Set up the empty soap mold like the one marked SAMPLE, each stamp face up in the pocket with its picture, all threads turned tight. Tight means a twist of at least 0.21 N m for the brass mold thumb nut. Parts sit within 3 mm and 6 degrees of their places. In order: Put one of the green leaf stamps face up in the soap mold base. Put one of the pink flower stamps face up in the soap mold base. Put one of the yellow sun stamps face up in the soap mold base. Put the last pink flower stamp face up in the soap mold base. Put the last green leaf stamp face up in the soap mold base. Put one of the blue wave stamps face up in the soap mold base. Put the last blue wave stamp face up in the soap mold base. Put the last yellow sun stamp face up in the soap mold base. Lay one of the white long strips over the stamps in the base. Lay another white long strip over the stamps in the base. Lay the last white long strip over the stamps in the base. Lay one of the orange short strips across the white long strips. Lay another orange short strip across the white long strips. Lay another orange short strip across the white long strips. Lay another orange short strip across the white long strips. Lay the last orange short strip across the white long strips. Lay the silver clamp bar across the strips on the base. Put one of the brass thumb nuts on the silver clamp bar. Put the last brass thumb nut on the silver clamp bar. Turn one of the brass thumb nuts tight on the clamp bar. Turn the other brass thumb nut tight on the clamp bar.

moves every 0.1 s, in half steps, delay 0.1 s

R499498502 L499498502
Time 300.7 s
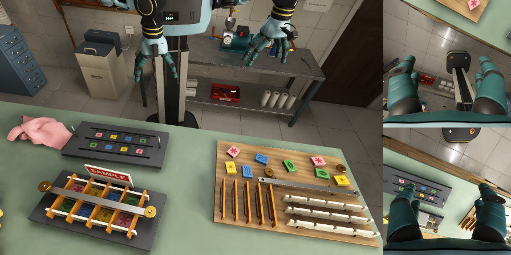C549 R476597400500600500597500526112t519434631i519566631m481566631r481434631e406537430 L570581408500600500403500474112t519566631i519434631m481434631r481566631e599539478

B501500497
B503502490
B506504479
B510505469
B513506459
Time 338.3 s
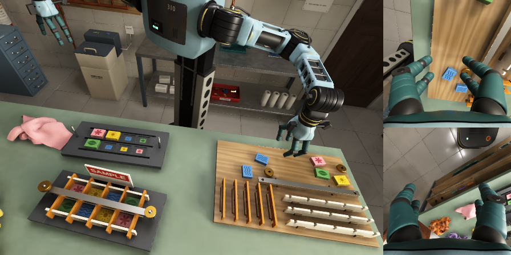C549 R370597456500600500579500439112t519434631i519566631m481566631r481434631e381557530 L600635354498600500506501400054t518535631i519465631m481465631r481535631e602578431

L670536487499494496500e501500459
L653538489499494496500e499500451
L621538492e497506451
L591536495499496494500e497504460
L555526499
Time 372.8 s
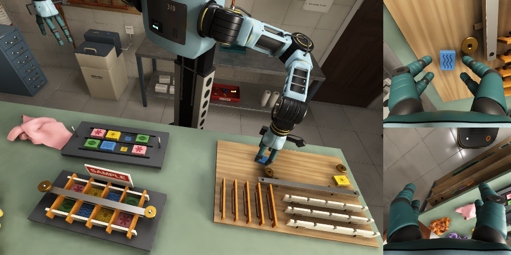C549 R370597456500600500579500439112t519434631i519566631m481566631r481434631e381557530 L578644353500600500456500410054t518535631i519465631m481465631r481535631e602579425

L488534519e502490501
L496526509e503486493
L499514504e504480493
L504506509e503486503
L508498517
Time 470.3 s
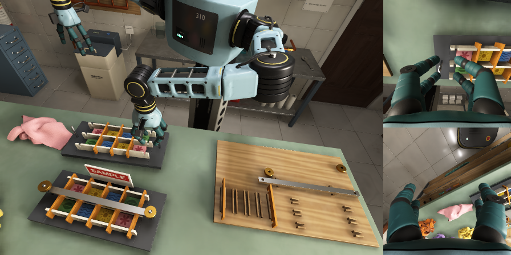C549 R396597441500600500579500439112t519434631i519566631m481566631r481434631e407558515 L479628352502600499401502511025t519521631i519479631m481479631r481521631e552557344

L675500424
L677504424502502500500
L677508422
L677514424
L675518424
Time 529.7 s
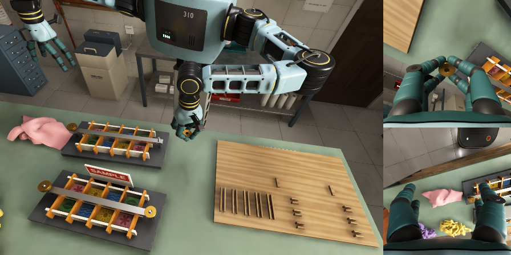C549 R387597410500600500592500462112t519434631i519566631m481566631r481434631e378558485 L502626358501600500408501461001t519508630i519490630m481489630r481510630e581563362

L380520516
L417528513
L455526509
hold
L494506501
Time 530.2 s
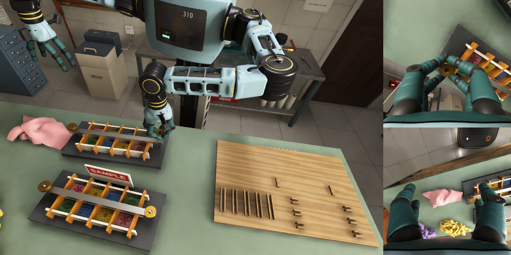C549 R386597410500600500592500462112t519434631i519566631m481566631r481434631e378558485 L482630360501600500408501461001t519508630i519490630m481489630r481510630e558566357

hold
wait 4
L504500501
hold
L504500501
hold
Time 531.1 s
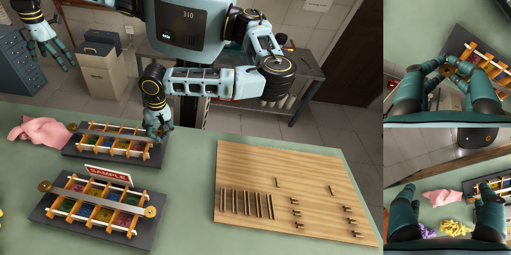C549 R386597410500600500592500462112t519434631i519566631m481566631r481434631e378558485 L481630360500600500408500461001t519508630i519490630m481489630r481510630e557566357

hold
L502504500498500500500
L500512498496500501500
L498516499
L498514500
L503508503
L507504504
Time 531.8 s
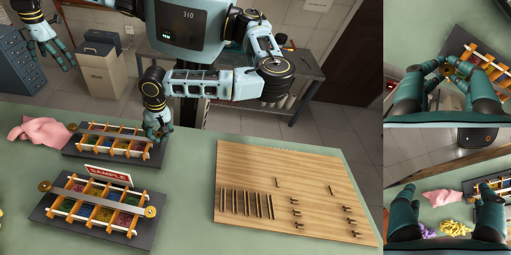C549 R386597410500600500592500462112t519434631i519566631m481566631r481434631e378558485 L481632360500600499408500461001t519508630i519490630m481489630r481510630e557567357

L511502504
L510502498
L505502497
L501502496
L500500498
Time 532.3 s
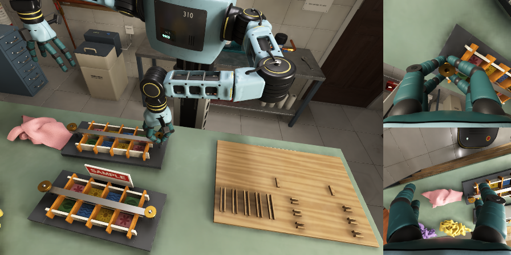C549 R386597410500600500592500462112t519434631i519566631m481566631r481434631e378558485 L481633360500600499408499461001t519508630i519490630m481490630r481510630e557567357

L499500502
L501502504
L503504503
L504504501
hold
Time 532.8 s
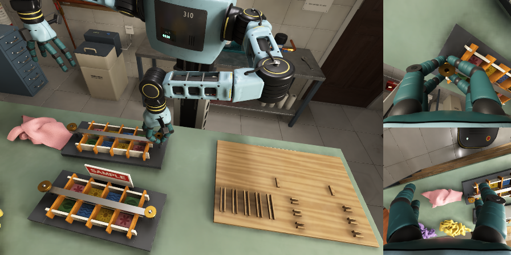C549 R387597410500600500592500462112t519434631i519566631m481566631r481434631e378558485 L481634360500600499408500461001t519508630i519490630m481490630r481510630e557567357

hold
hold
L502504501
L502508501
L502512501
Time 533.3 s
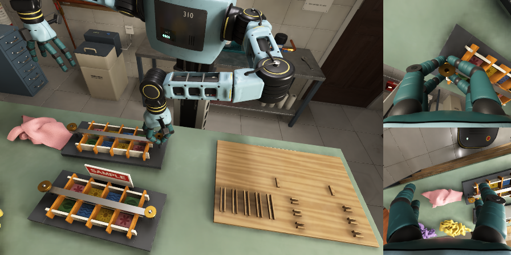C549 R386597410500600500592500462112t519434631i519566631m481566631r481434631e378558485 L481634360500600499408500461001t519508630i519490630m481490630r481510630e557568357

L502512501
hold
L502504501
hold
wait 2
R505500497500484500500t500506500i500494500m500494500r500506500 L504498501500498500500i500509496r500490496
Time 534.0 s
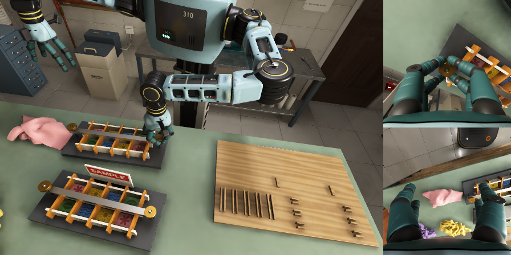C549 R386597410500600500592500462112t519434631i519566631m481566631r481434631e378558485 L481636360500600499408499461001t519508630i519490630m481490630r481510630e557569357

R508504492500466500500t500512500i500488500m500488500r500512500 L504498501500496500500t499499499i500504498m500505498r500495498
R510506483500440500500t500512500 L504498501500490500500t499508500i500494500m500494500r500506500
R513510478500420500500t500511500i500489500m500489500r500511500 L504498501500480500500t499515501i500487501m500487501r500513501
R514512472500402500500t500511500i500489500m500489500r500511500 L502498501498446500500t500515501i500485501m500486501r500513501
R516516470498390500500t500511500i500489500m500489500r500511500 L502500500498410500500r500512501e494500499
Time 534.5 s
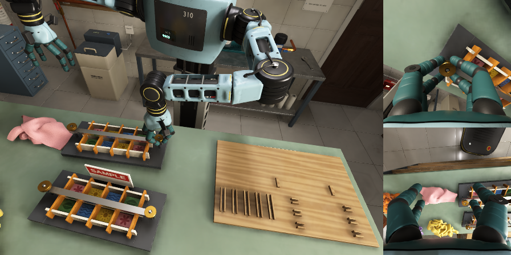C549 R387598408500600500599500487090t519448631i519554631m481554631r481446631e378557483 L481636360500600499410500456013t518515630i519486630m481485630r481515630e557569357

R517516467498384500500t500511500i500489500m500489500r500511500e497490470 L500500502499382502500t500504500i500495500m500496500r500505500
R517518467498380500500t500511500i500489500m500489500r500511500e499486467 L502500501500370502500t500501500i500499500
R517518465498378500500t500511500i500489500m500489500r500511500 L502498501500364502500t500499500r500499500
R517518467498378500500t500512500i500489500m500489500r500511500 L502500501500362502500
R517518465498378500500t500511500i500489500m500489500r500511500 L502498501499362502500
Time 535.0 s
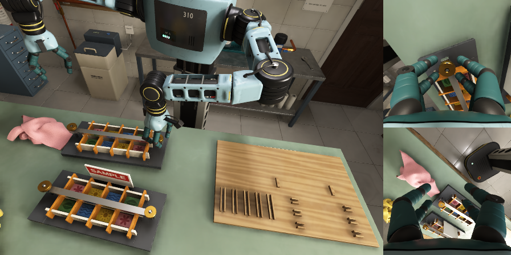C549 R390602401500600500579499561057t519465631i519538632m481538632r481462632e377555476 L481636360500600499462499407033t519525631i519476631m481476631r481525631e557569357

R517518465498378500500t500506499i500489499m500489499r500511499 L502500501499362502500
R517520465498378500500t500504499i500494499m500494499r500506499 L502500501499362502500
R517520467498378500500t500503499 L502500501500362502500
R517520467498378500500t500507499i500493498m500493498r500507498e503492460 L502498501500362502500
R517520467498378500500t500501500i500496500m500496500r500504500e503492462 L502498501500370502500
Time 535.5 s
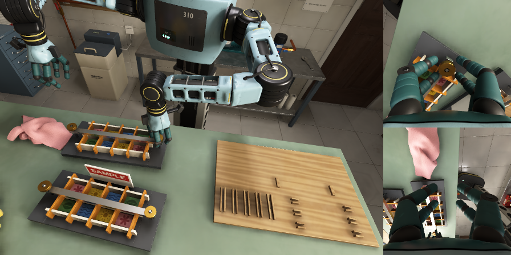C549 R393606394500600500507500600034t519476631i519526631m481526631r481474631e377554469 L481636360500600498553498415032t519524631i519476631m481476631r481524631e557571357

R517520465498376500500t500504499i500490498m500490498r500510498e505494458 L502498501500404502500
R517522465498376500500t500497501i500502501m500502501r500498501e505500458
R517522465498378500500e505500460
R517524467498378500500e505500462
R517524467498378500500
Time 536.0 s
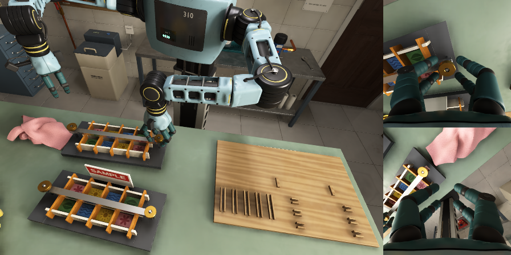C549 R395610387500600500430500572028t519477631i519522630m481522630r481478630e378553462 L481636360500600499592499461032t519524631i519476631m481476631r481524631e557572357

R517524467498378500500
R517526467498378500500
R517526465498378500500
R515528466498378500500
R517530465500376500500e511506460
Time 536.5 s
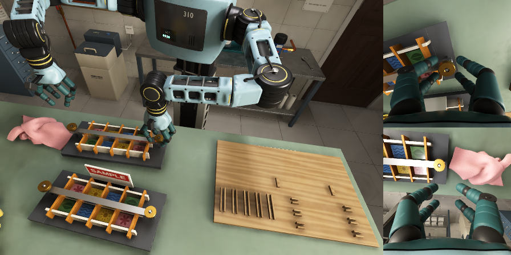C549 R398616380500600500400500496031t519476631i519524631m481524631r481476631e379554454 L481636360500600499592500461032t519524631i519476631m481476631r481524631e557572357

R517534467500376500500e513506458
R517536467500378500500
R516536470498386500500
R514540472498398500500 L502500501
R511542477498418500500
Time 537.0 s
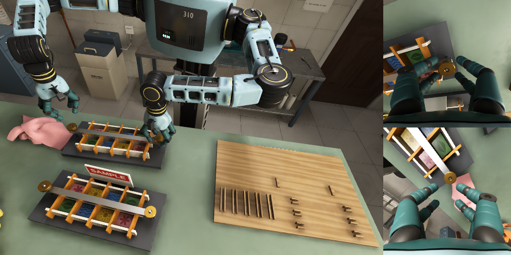C549 R401622373500600501436501423031t519476631i519524631m481524631r481476631e381556446 L481636360500600499592500461032t519524631i519476631m481476631r481524631e557572357

R509542484498438500500
R506530490498462500500
R503516497498480500500
hold
hold
